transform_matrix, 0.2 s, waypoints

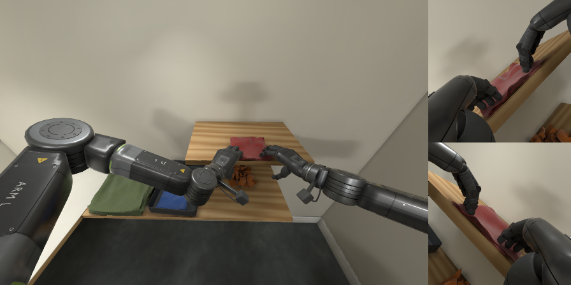R 473 -210 319, 52 30 -80, 69 40 60, 77, tips 15 1 124, 21 93 126, 4 93 126, -13 93 121, -27 94 107. L 471 -80 319, 52 -30 -80, -69 41 -60, 76, tips 15 -1 124, 21 -92 125, 4 -92 126, -12 -92 122, -27 -94 107. Base. Head 0 35. Camera 79 -2 708, 81 0 -58, 0 -100 0
right matrix: -0.496 0.694 0.522 0.473 0.869 0.395 0.299 -0.210 0.001 0.601 -0.799 0.319; gripper: 0.077; thumb: 0.015 0.001 0.124; index: 0.021 0.093 0.126; middle: 0.004 0.093 0.126; ring: -0.013 0.093 0.121; little: -0.027 0.094 0.107
left matrix: -0.503 -0.688 0.523 0.471 -0.864 0.406 -0.298 -0.080 -0.007 -0.602 -0.799 0.319; gripper: 0.076; thumb: 0.015 -0.001 0.124; index: 0.021 -0.092 0.125; middle: 0.004 -0.092 0.126; ring: -0.012 -0.092 0.122; little: -0.027 -0.094 0.107
base: 0.000 0.000 0.000
head: 0.001 0.618

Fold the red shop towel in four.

right matrix: -0.496 0.668 0.556 0.466 0.869 0.380 0.318 -0.196 0.002 0.640 -0.768 0.315; gripper: 0.075; index: 0.021 0.091 0.126; middle: 0.004 0.091 0.126; little: -0.027 0.094 0.108
left matrix: -0.503 -0.662 0.556 0.465 -0.864 0.390 -0.318 -0.068 -0.007 -0.641 -0.768 0.314; gripper: 0.073; index: 0.021 -0.089 0.125; middle: 0.004 -0.090 0.126; little: -0.027 -0.095 0.108
